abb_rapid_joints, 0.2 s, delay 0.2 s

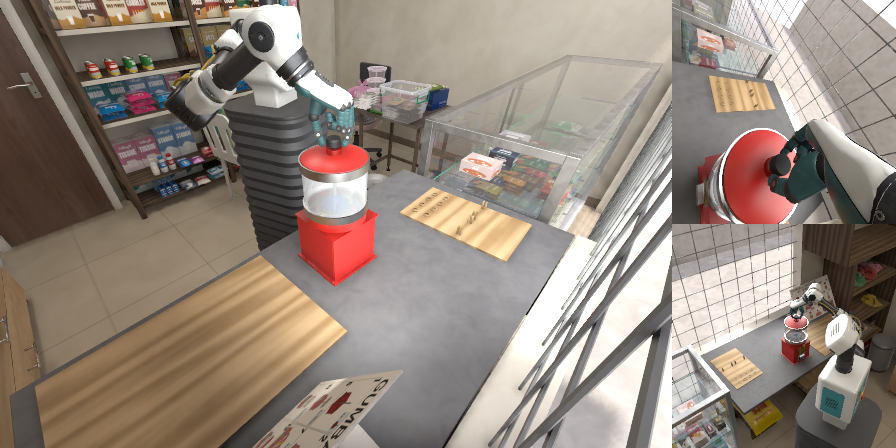R joints 30 69 102 81 -86 -9, 463 -471 335, 2 -2 -100, 92 40 1, 20, tips 17 22 124, 15 68 126, 7 45 70, -10 42 62, -22 41 56. Torso joints 432. Base. Camera 744 -1013 584, -37 70 -61, 89 45 -3
MoveAbsJ [29.8,69.0,102.1,80.8,-86.1,-9.4], vmax, fine, tool0;
g_MoveTo 19.6;
Set_thumb [17.4,21.8,124.3];
Set_index [14.8,67.9,125.9];
Set_middle [6.7,44.9,69.7];
Set_ring [-9.9,41.9,62.0];
Set_little [-22.0,41.1,56.2];
Set_torso [431.8];
Set_base [0.0,0.0,0.0];

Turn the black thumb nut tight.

MoveAbsJ [29.8,69.0,102.1,80.8,-86.1,-9.5], vmax, fine, tool0;
g_MoveTo 9.3;
Set_thumb [-2.7,29.7,123.9];
Set_index [32.7,60.8,125.5];
Set_middle [6.6,44.8,68.9];
Set_ring [-9.9,41.9,61.6];
Set_little [-21.6,41.1,55.8];
Set_base [0.1,0.0,0.0];
